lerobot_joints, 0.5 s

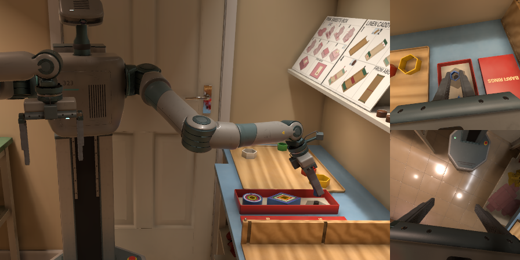R joints 105 33 -88 115 -74 94 -97, 510 -114 274, 0 0 -100, 0 100 0, 128. L joints 77 6 93 91 116 61 -26, 506 781 67, 13 48 -87, 97 -26 0, 26. Torso joints 670. Base. Camera 1619 -95 694, -90 32 -30, 32 95 4
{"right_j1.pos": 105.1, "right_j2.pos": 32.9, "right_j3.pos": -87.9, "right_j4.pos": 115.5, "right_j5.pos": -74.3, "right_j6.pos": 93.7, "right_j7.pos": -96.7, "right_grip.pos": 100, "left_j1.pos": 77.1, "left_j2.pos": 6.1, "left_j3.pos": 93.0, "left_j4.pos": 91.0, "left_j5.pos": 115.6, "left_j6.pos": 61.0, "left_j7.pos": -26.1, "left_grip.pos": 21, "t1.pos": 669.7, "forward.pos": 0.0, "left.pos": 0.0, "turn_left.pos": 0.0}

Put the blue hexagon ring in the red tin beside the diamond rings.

{"right_j1.pos": 105.1, "right_j2.pos": 32.9, "right_j3.pos": -87.9, "right_j4.pos": 115.4, "right_j5.pos": -74.3, "right_j6.pos": 93.7, "right_j7.pos": -96.7, "right_grip.pos": 100, "left_j1.pos": 76.0, "left_j2.pos": 6.2, "left_j3.pos": 93.8, "left_j4.pos": 89.9, "left_j5.pos": 116.1, "left_j6.pos": 60.0, "left_j7.pos": -24.8, "left_grip.pos": 14, "t1.pos": 669.7, "forward.pos": 0.0, "left.pos": 0.0, "turn_left.pos": 0.0}
